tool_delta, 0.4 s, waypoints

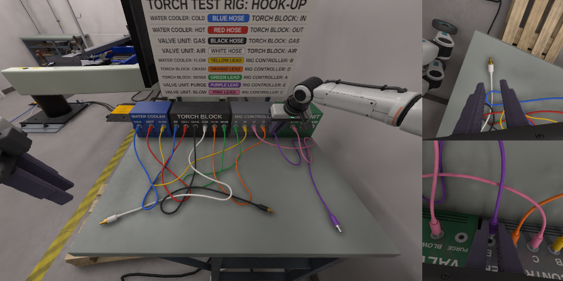R 280 412 548, 0 89 45, -100 0 0, 13. L -327 309 185, 17 98 10, -53 0 85, 27. Base. Head 1 41. Camera 488, 0 65 76, 100 0 0

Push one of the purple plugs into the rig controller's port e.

R493498502500500500487 L500500500 B500500500
